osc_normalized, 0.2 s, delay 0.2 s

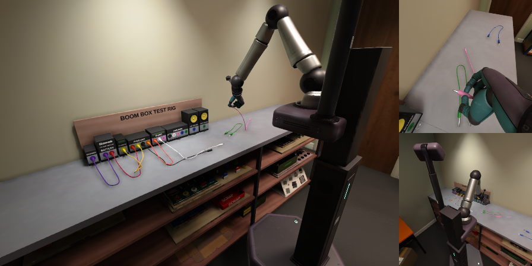R 567 -12 189, 50 17 -85, -1 -98 -20, 0, tips 18 36 106, 19 55 108, 7 46 61, -10 44 55, -22 43 50. Base. Camera -307 886 515, 75 -54 -38, -59 -81 -3

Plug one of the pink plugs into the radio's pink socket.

[0.000, 0.013, 0.000, 0.000, 0.000, 0.000, 1.00, 0.000, 0.000, 0.000, 0.000, 0.000, 0.000, 0.000, 0.000, 0.000, 0.000, 0.000, 0.000, 0.000, 0.000, 0.000, 0.007, 0.263, 0.000]
